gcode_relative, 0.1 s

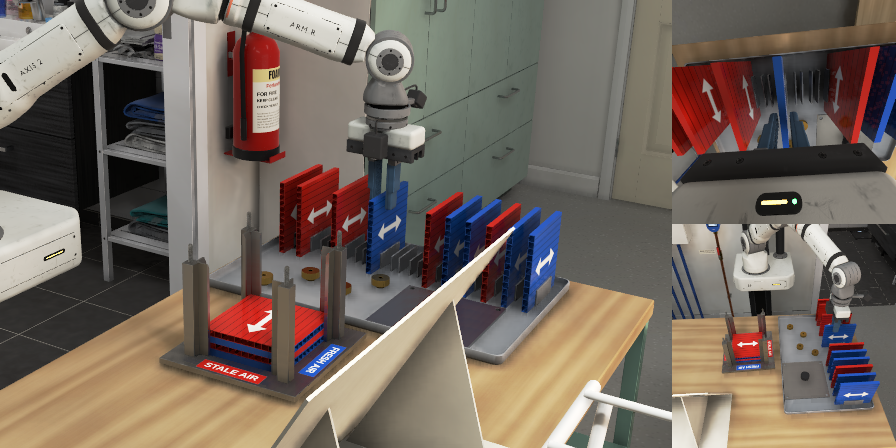R 673 314 116, 0 0 -100, 100 -1 0, 16. Base. Camera 1337 -1061 643, -45 82 -35, 87 49 3

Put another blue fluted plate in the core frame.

G91 G1 X0.2 Y0.0 Z-0.3 A0.0 B0.0 C0.0 S5.4
